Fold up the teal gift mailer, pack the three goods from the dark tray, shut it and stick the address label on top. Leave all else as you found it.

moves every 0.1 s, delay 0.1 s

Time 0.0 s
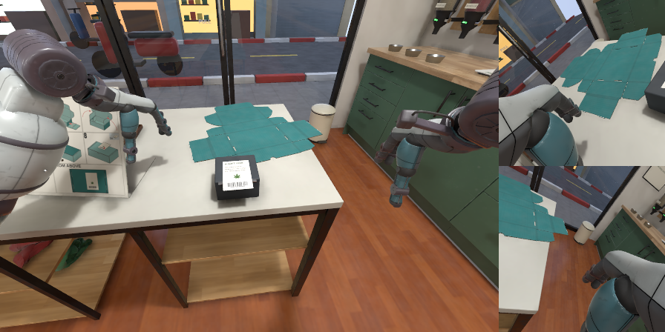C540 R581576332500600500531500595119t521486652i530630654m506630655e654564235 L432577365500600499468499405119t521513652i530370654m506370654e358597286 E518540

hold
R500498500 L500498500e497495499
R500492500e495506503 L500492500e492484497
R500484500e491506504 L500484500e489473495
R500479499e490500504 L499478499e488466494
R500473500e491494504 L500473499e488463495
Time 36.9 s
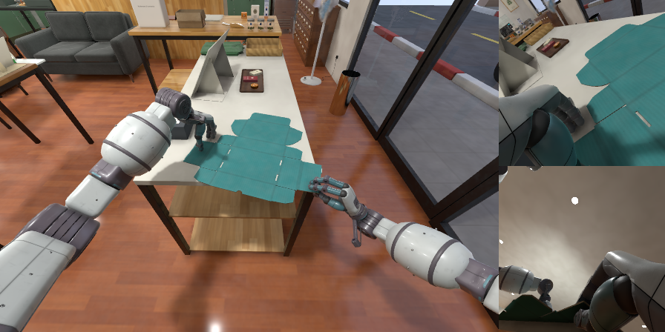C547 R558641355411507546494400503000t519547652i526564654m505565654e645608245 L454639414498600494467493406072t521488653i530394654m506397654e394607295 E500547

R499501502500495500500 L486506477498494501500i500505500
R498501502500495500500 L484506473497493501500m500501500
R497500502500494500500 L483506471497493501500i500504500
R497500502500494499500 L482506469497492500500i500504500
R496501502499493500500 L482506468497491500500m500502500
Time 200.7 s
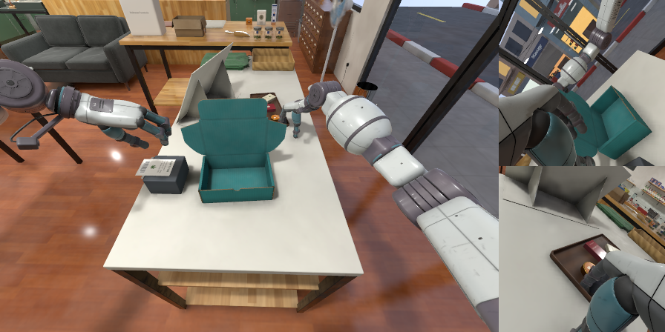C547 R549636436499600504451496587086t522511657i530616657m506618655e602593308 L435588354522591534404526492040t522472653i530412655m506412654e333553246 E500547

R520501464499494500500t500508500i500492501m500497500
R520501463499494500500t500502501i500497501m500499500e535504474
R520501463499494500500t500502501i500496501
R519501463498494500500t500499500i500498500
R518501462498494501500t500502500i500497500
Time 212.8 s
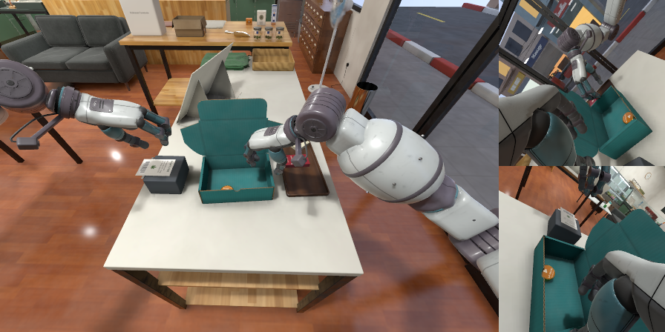C547 R515610353508599513416499555060t521518653i530598654m505598654e627599285 L435588354522591534404526492040t522472653i530412655m506412654e333553246 E500547

R535502507500520499500t500498500i500502500m500502500e517494486
R534503509500520499500
R534504511500520499500t501497500i500502500m500502500
R534504511500519499500t501499500
R534504512500520499500t500497500i500503500m500503500
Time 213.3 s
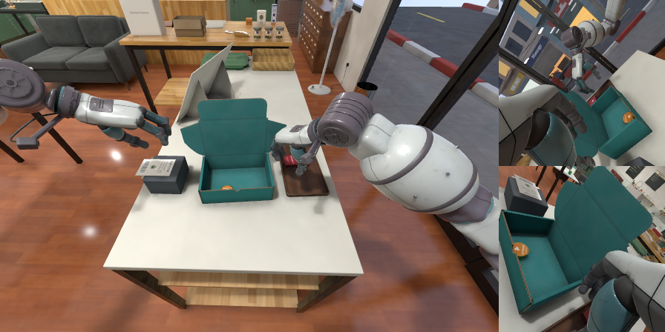C547 R534611357512599509442500581065t521515653i530601654m505601654e636597277 L435588354522591534404526492040t522472653i530412655m506412654e333553246 E500547

R531505514500520499500t500499500i500501500m500501500
R525508521500520499500t500497500i500502500m500502500
R518510529500520499500t500499500
R511512536501520499500t500497500i500503500m500503500
R507514539501519499500
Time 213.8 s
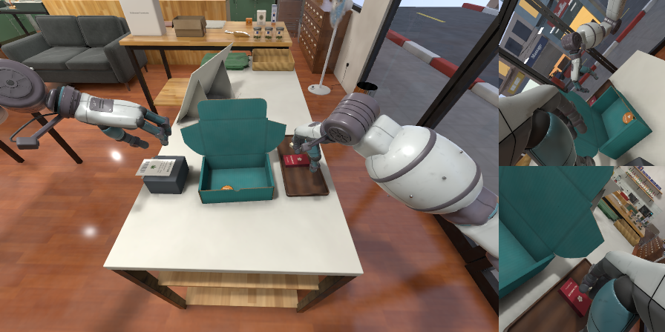C547 R549614367514599503475500597071t521512653i530603655m505604654e636598276 L435588354522591534404526492040t522472653i530412655m506412654e333553246 E500547

R501515540500513499500e477506521
R497514538500507499500
R496509524
R497504509
hold
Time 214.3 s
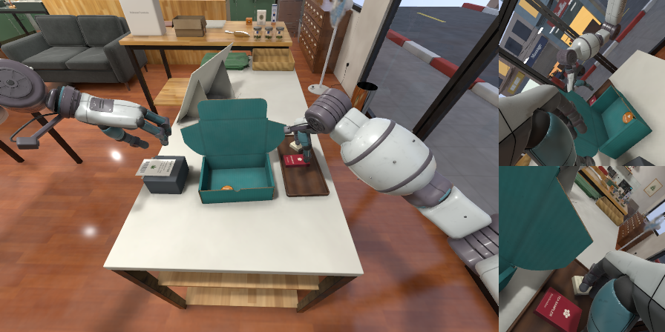C547 R550621384515599499495501600075t521511653i530606654m505606654e625601285 L435588354522592534404526492040t522472653i530412655m506412654e333553246 E500547

hold
hold
hold
R500501501
hold
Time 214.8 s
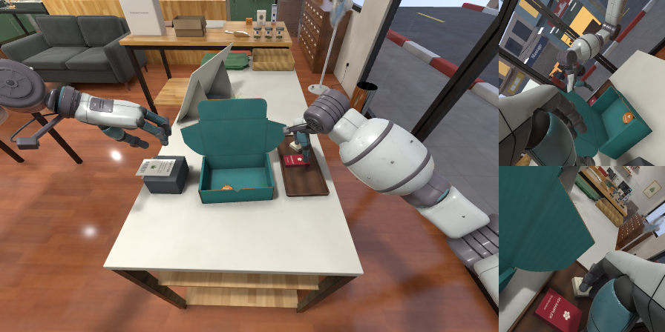C547 R550621385516599500495500600075t521510653i530606654m505606654e625601285 L435588354522591534404526492040t522472653i530412655m506412654e333553246 E500547

R500500501
hold
hold
hold
R497516500
R494532501
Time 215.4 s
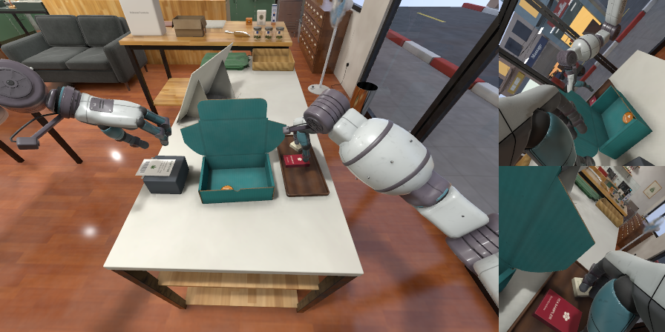C547 R550621385516599501495500600075t521510653i530606654m505606654e625601285 L435588354522591534404526492040t522472653i530412655m506412654e333553246 E500547

R495539500
R498532500
R500518500
R500507500
Rt500502500i500498500m501498500
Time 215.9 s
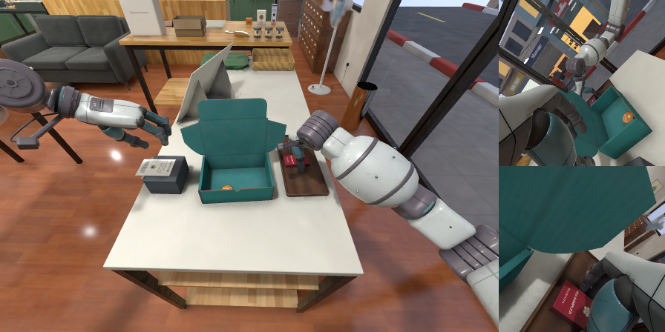C547 R548636386516599501495500600075t521510653i530606654m505606654e623607281 L435588354522591534404526492040t522472653i530412655m506412654e333553246 E500547

Rt500506500i500494500m501495500
R500501500500500500500t500509500i500491500m500492500
Rt500511500i500488500m500490500
Rt500511500i500488500m500489500
Rt500501500i500498500m500499500
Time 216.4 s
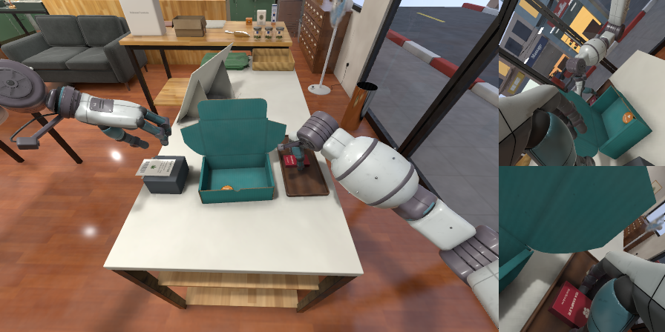C547 R548636386516599501495500600059t521519653i530598655m506598654e623607281 L435588354522591534404526492040t522472653i530412655m506412654e333553246 E500547

Rt501510498i500494499m500498499
Rt502521496i500488498m500495499
Rt502526494i500483497m500492498
Rt501523495m500492498
Rt501525494i500480496m500489497
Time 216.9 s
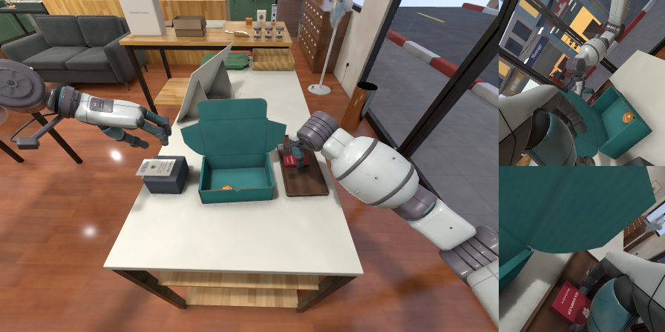C547 R548636386516599501495500600049t522525653i529595654m506595654e623607281 L435588354522591534404526492040t522472653i530412655m506412654e333553246 E500547

hold
Rm500489498
R500499499
R500492500e503494503
R501482500t502524495i500482497m501490498
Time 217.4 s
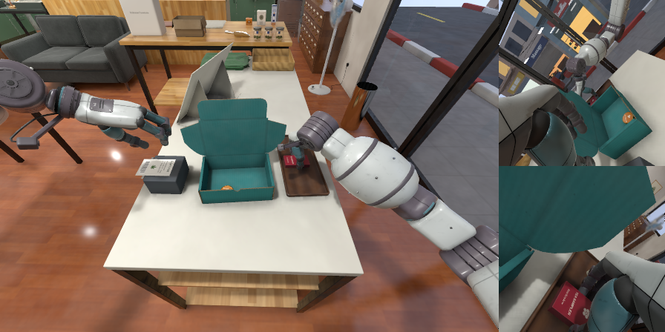C547 R548636385516599501495500600048t521525653i530593654m506593654e623607281 L435588354522591534404526492040t522472653i530412655m506412654e333553246 E500547

R503469497500499500500t502523495i500483497m501491498
R504464491500496500500i500484497
R505467485500490500500t501522495i500485497m500492498
R506477478499484500500t501521496
R507483475499480500500t501520496i500486497
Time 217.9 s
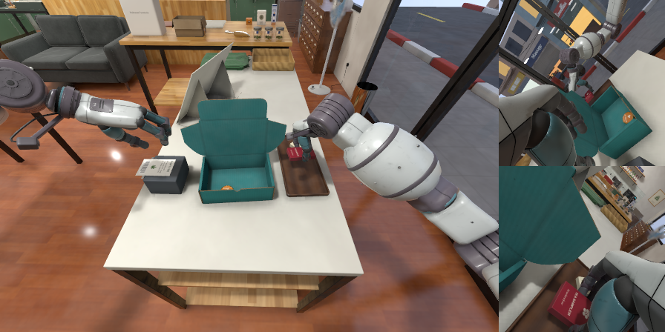C547 R550621381516599503485499599049t521524653i530593654m506593654e628602282 L435588354522591534404526492040t522472653i530412655m506412654e333553246 E500547

R506484474500480501500
R501487474500480501500i499487498
R494490473499480501500e520486485
R490492473499480500500e517487488
R488493473499480500500
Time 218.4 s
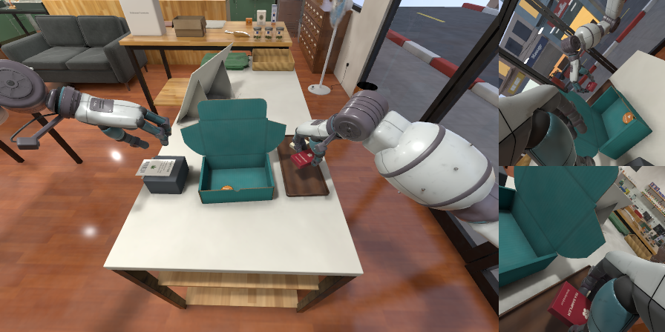C547 R550614368514599508451500587049t521524653i529593654m506593654e640595273 L435588354522591534404526492040t522472653i530412655m506412654e333554246 E500547

R486494475499479501500
R484495479499479501500
R478498486499480501500
R473500493499480501500
R469501497499480501500
